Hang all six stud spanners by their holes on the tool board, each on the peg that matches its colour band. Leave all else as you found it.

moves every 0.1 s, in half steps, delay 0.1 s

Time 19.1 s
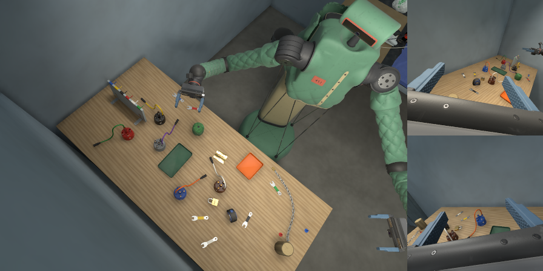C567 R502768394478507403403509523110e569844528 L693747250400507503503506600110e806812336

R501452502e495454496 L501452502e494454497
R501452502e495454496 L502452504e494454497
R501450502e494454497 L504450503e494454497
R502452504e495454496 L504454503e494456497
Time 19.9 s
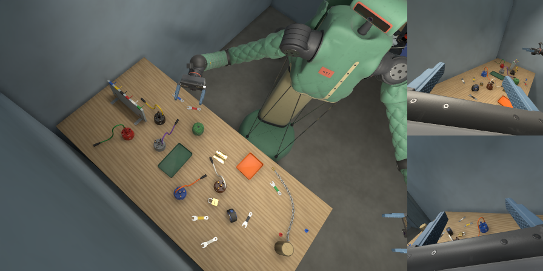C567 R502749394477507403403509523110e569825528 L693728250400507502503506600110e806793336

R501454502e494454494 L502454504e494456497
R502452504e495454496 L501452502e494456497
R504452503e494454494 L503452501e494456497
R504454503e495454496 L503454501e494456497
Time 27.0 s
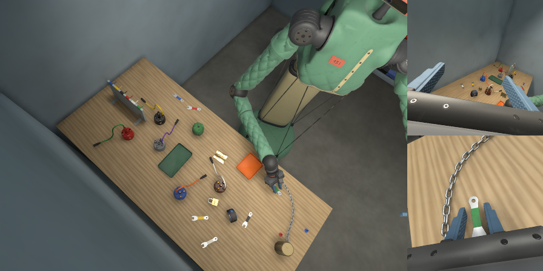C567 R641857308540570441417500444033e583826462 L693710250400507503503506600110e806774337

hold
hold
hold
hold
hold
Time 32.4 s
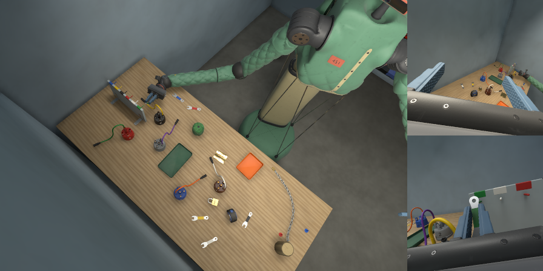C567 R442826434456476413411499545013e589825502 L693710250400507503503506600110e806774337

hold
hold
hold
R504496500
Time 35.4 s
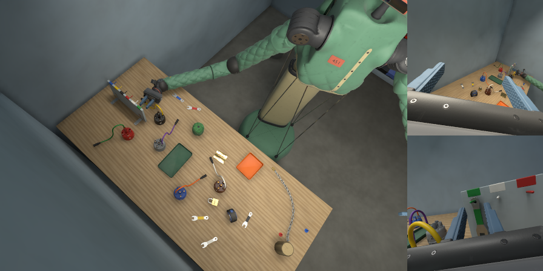C567 R436828428456476413411500545033e580819508 L693709250400507502503507600110e806774337

R510494510e487478543
R520492528e505490536
R528492544502506499500e531500538
R534492552507514496500e551504545
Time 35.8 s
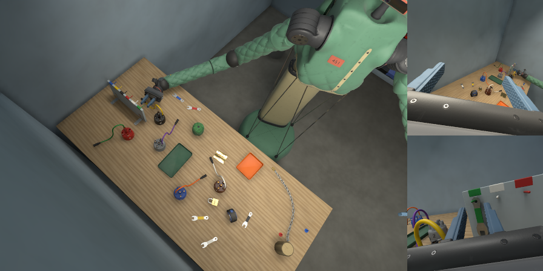C567 R438828431456477413411500546033e578815518 L693710250400507503503506600110e806774337

R535492549512524493500e565504554
R534494543518534488500e570498563
R532494535521538484500e561488567
R533494528522538482500e542472575
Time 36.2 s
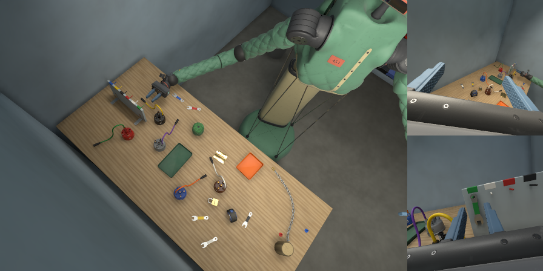C567 R444827441439489422421500562033e591815530 L693709250400507502503506600110e806774337

R531496520517534482500e522462575
R525496514513528486500e502458567
R519498510508522489500
R515498508507516492500
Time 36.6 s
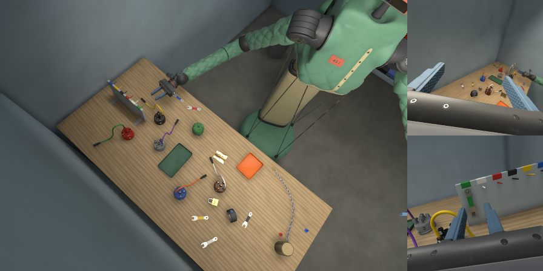C567 R450826444423505437437499578033e598808545 L693710250400507502503506600110e806774337

R514496504505512493500
R513496507505512493500
R520498508506518490500e474462536
R526498511509524486500e467450545
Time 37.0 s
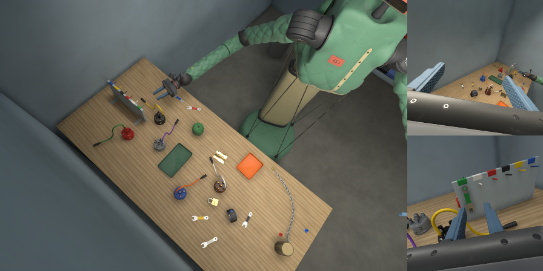C567 R453827445417512445445500584033e596803553 L693710250400507503503506600110e806774337

R536498512508534482500e468454538
R549500519510544476500e476468522
R559502521509550475500
R565504524506556474500
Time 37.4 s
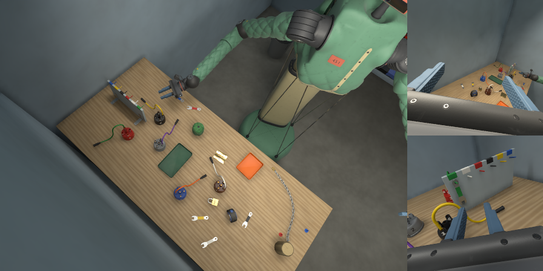C567 R461827448409527469468500595033e592794560 L693709250400507502503506600110e806774337

R570506524504560473500
R571506523500562475500
R574508524498562474500
R578514524495564473500
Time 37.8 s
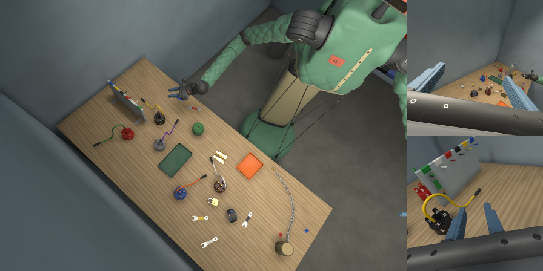C567 R474828453410544508509500600033e597803553 L693710250400507503503506600110e806774337

R575522521492562472500e547582389
R569530520489560472500e544576383
R554540516490552476500
R534548513491540482500
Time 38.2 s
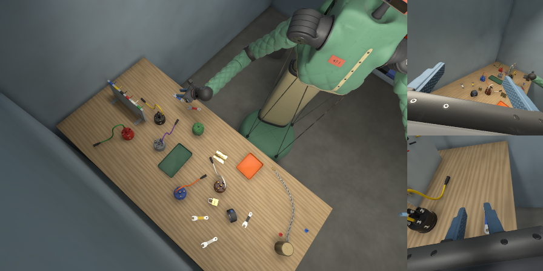C567 R489833457430561538548500588033e608818534 L693710250400507503503506600110e806774337

R518552513492526489500
R506546511
R499532507499504498500
hold
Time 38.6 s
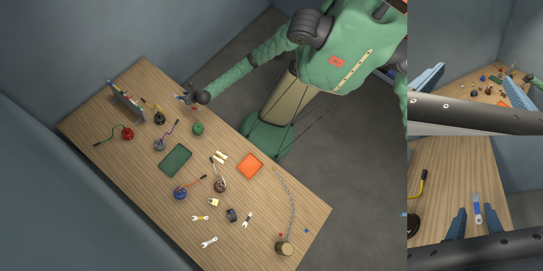C567 R492843459441567545561500579033e613824524 L693710250400507503503506600110e806774337

R498502501
hold
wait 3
R497500504
hold
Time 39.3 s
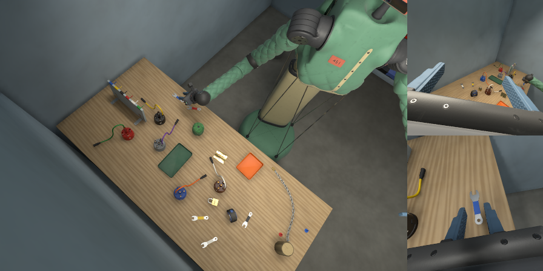C567 R492844459441567546562500579033e613824523 L693710250400507503503506600110e806774337

hold
hold
R492518506
R486536512
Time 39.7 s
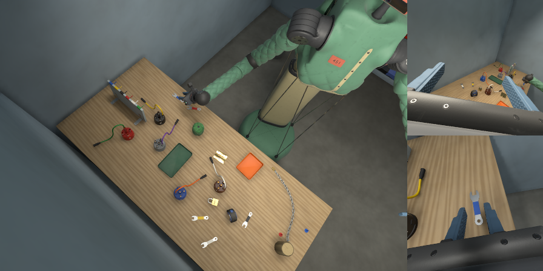C567 R492845460441567546562500579033e612824523 L693710250400507503503506600110e806774337

R482544514500498500500
R484538513
R486532512
R490526510
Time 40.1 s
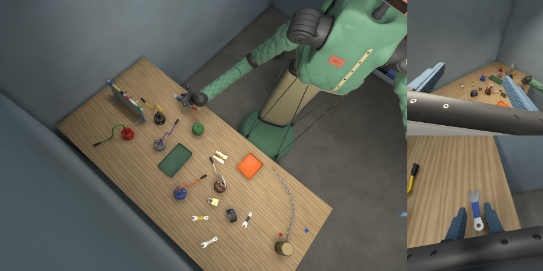C567 R488853462441567545561500579033e612824524 L693710250400507503503506600110e806774337

R494518506
R496512505
hold
hold
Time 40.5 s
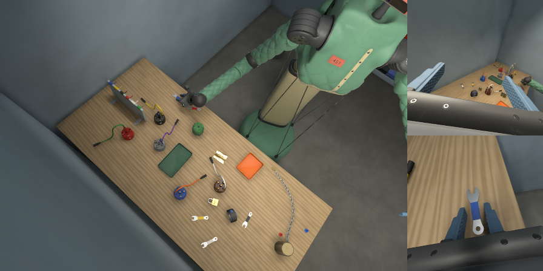C567 R487856463441567545561500579033e612824524 L693710250400507503503506600110e806774337

R499504503500500500467
hold
hold
R497504504499500498500
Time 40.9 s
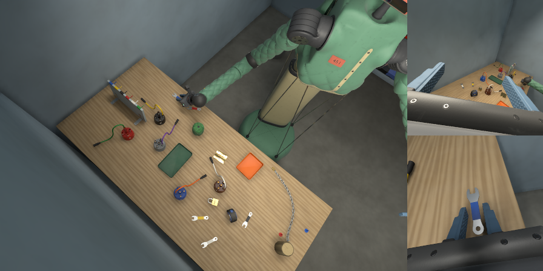C567 R487856463441566545561500579019e612824524 L693710250400507503503506600110e806774337

hold
hold
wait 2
R497482504e495504491
R493458504498500501500
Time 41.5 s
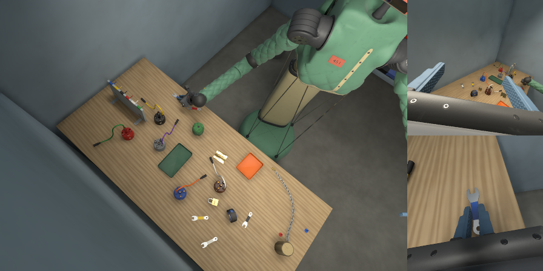C567 R487856463441567545561500579013e612824524 L693710250400507503503506600110e806774337

R482434505493502504500
R470426507486506508500
R455426508472510515500
R444436510458512523500
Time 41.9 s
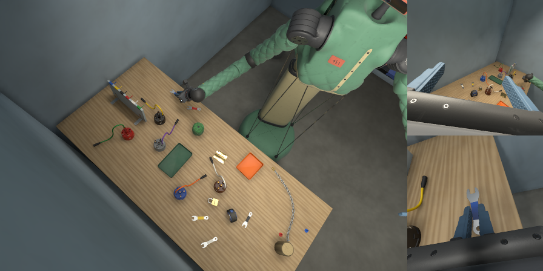C567 R483844464440568542563508578013e610823524 L693710250400507503503506600110e806774337

R430442510446516526500e504518457
R420448511441518525500e498520445
R411454511435520523500
R407464513433520520500
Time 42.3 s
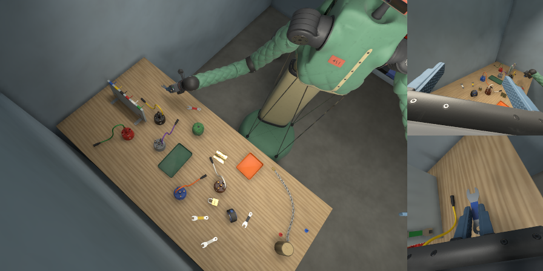C567 R468832465432570523566546559013e610826517 L693710250400507502503506600110e806774337

R407476513434520512500
R406484514433520506500e455508429
R406488514433520502500e444504425
R406488514432522496500e428498425
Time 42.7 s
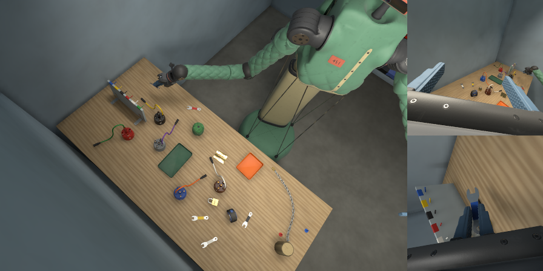C567 R449828468428570500568570521013e604828505 L693710250400507502503506600110e806774337

R406486514434522487500e412488429
R408484515435522480500e400478431
R408480515440524473500e386464434
R413478515444524467500e378454441
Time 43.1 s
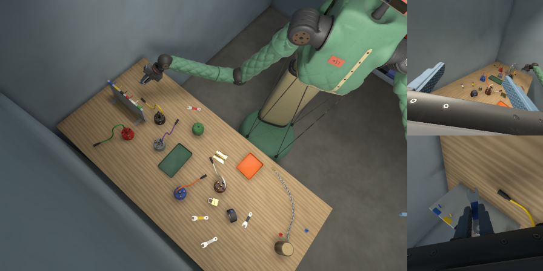C567 R429826470434572478575562478013e587826491 L693710250400507502503506600110e806774337

R411474516447526460500e366438444
R414474517454526456500e365428454
R414476517460526455500e368416464
R423488514468524461500
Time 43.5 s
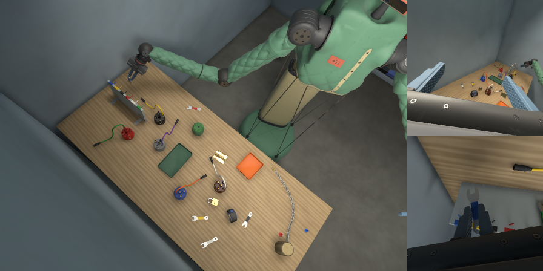C567 R410822473450577461581526447013e561815480 L693710250400507502503506600110e806774337

R438510506477520469500
R452532499484514479500
R469542494493508490500
R486536494
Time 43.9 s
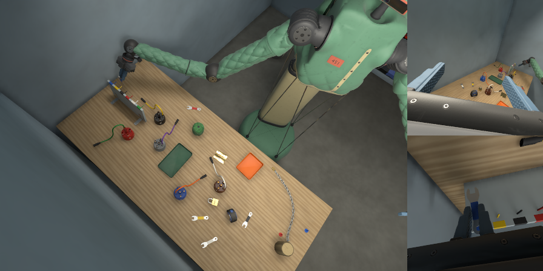C567 R397827474461580454576500435013e542800477 L693710250400507503503506600110e806774337

R496522497
hold
R503496501500500500500
hold
R502496499
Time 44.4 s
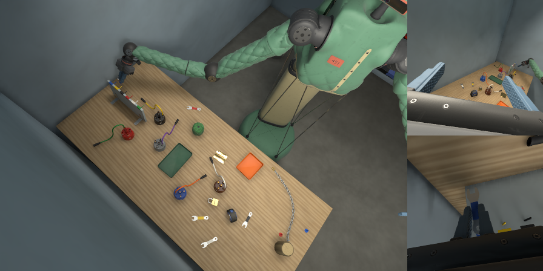C567 R396831473461580454576500435013e541799477 L693710250400507503503506600110e807774337

R495500491
R491504482
R487504480
R488500482
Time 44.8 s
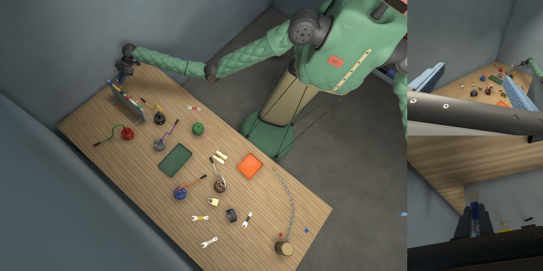C567 R394832471461580454576499435013e540798477 L693710250400507502503506600110e806774337

R487496484
R489496483
R490498485
R492500489
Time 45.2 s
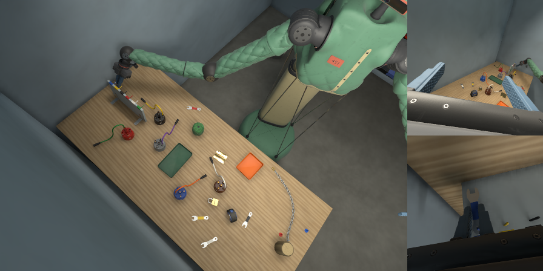C567 R391832467461580454576500435013e538796475 L693710250400507503503506600110e806774337

R496500493
hold
R503496501
hold
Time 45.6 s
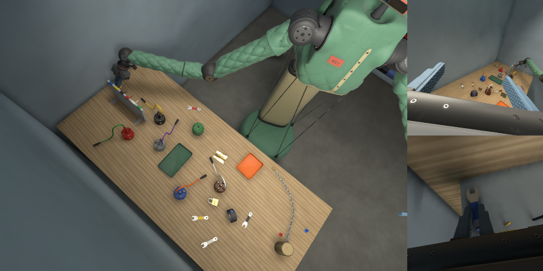C567 R390833465461580454576500435013e536795475 L693710250400507503503506600110e806774337

hold
hold
R504496500
R504494500
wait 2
R505496502500500500520
hold
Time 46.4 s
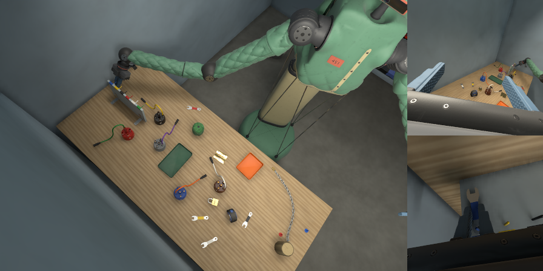C567 R390833465461580454576500435013e537795474 L693710250400507503503506600110e806774337

R503496501
hold
hold
hold
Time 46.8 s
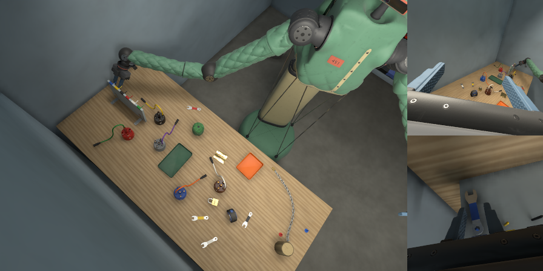C567 R390833465461580454576499435033e537795474 L693710250400507503503506600110e806774337

R508488507
R518474517
R536460526501498502500e522522499
R555452532503496505500e537536501
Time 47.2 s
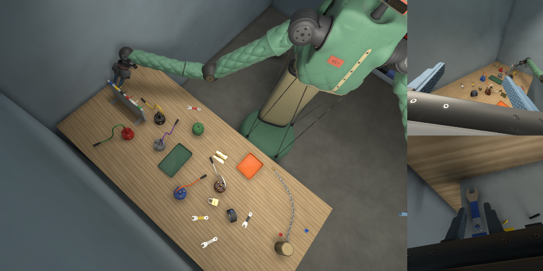C567 R392831467461580454576500435033e538796475 L693710250400507503503506600110e806774337

R574456524508488511500e558552503
R588472508516480521500
R599486490520472530500
R602496479525466539500
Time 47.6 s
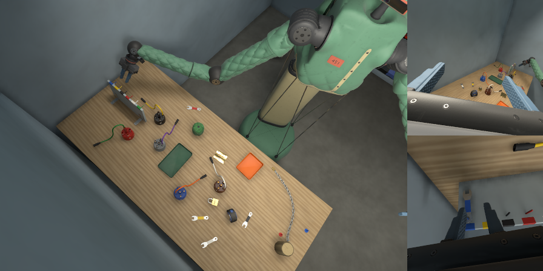C567 R405823471458579456580510441033e550807476 L693710250400507502503506600110e807774337

R608500472530462543500e627574525
R609502471532464544500e630568531
R607498470534466543500e626556537
R610500473539466543500e628548549
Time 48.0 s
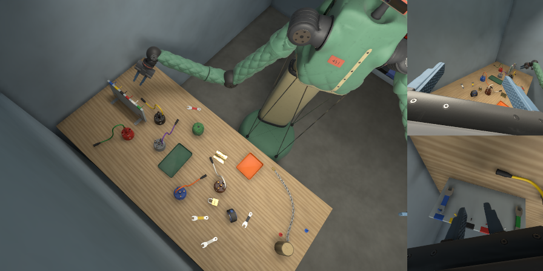C567 R426823466446574461584543466033e575822482 L693709250400507503503506600110e806774337

R609498471543466538500e622534555
R610500473548466535500e617526562
R610498473551468532500e607516565
R610500473551468527500e598508568
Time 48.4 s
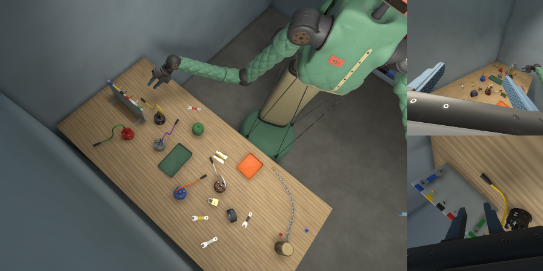C567 R448823460435569469572569502033e600830494 L693709250400507503503506600110e806774337

R608500474552470522500e586498568
R609502476557470517500e575492569
R611504475559470514500e564486570
R608504477558470510500e551484566
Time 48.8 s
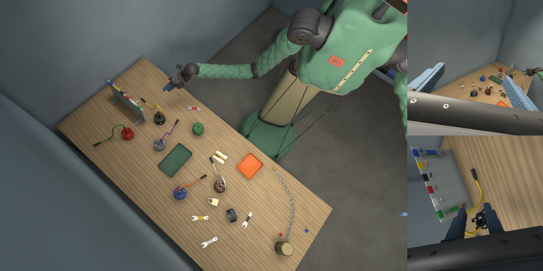C567 R471823454429567480555571544033e620830509 L693710250400507503503506600110e806774337

R609506476557468506500e542480566
R608508477556470504500e533478562
R609514476557470501500e525476559
R608520477559468500500e518476556
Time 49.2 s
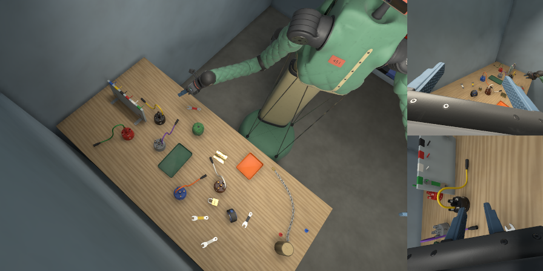C567 R493824449428569493538548579033e630826523 L693710250400507503503506600110e806774337

R600528479555470500500
R593538480549474499500
R575548483538480498500
R556562486526486498500
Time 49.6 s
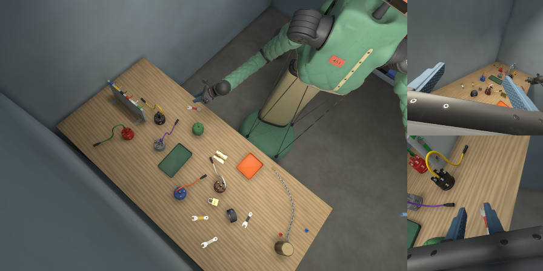C567 R515830444427568505519513597033e635821535 L693710250400507503503506600110e806774337

R532566492515492499500e517502498
R510554497
R500536500
R496516502499500498500
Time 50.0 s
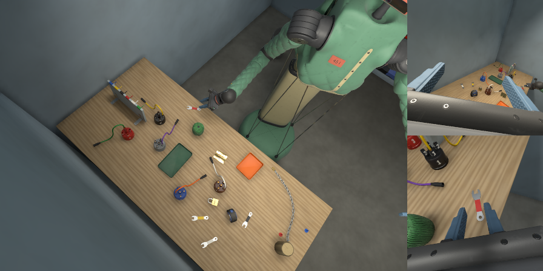C567 R523842442427568510513500599033e638820537 L693710250400507503503506600110e806774337

hold
hold
hold
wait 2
R496500505
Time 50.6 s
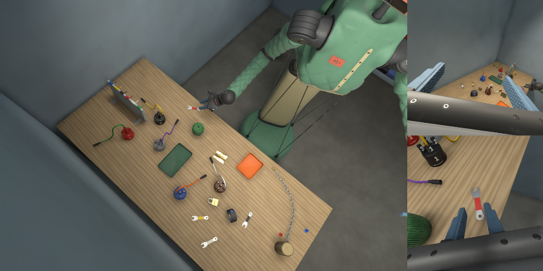C567 R522844442428568509513500599033e638820537 L693710250400507503503506600110e806774337

R495502503
hold
hold
hold
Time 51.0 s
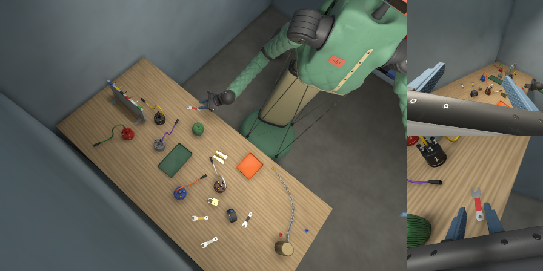C567 R522844442428568509513500599033e638820537 L693710250400507503503506600110e806774337

R486518508
R474536511
R467544511
R471542509
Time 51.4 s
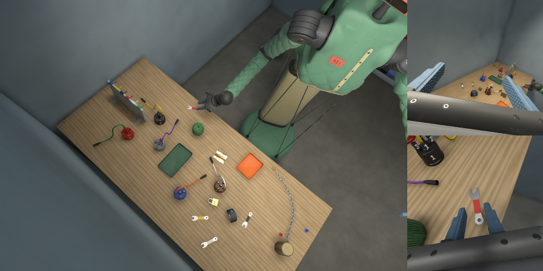C567 R519849443428568509513500599033e637820537 L693710250400507503503506600110e806774337

R477534508
R485524506
R490518503e500506487
R495512503e502506487
